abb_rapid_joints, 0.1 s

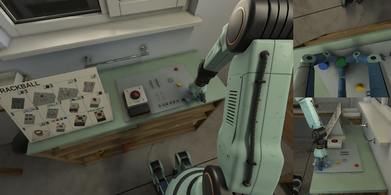R joints 26 34 111 11 27 -83, 382 -206 7, -1 0 -100, 67 74 0, 21, tips 0 -20 132, 15 8 132, -16 9 132. Torso joints 172. Base. Head -17 57. Camera 46 189 698, 52 -16 -84, -30 -95 0
MoveAbsJ [26.1,33.7,110.6,10.9,26.7,-83.3], vmax, fine, tool0;
g_MoveTo 21.5;
Set_thumb [0.0,-20.0,131.7];
Set_index [15.5,8.4,132.1];
Set_middle [-16.2,9.0,131.8];
Set_torso [171.7];
Set_base [0.0,0.0,0.0];
Set_head [-17.3,57.2];

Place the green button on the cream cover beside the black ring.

g_MoveTo 6.5;
Set_thumb [0.0,-17.0,130.6];
Set_index [11.0,6.3,129.5];
Set_middle [-12.0,6.7,129.3];
Set_base [0.1,0.0,0.0];
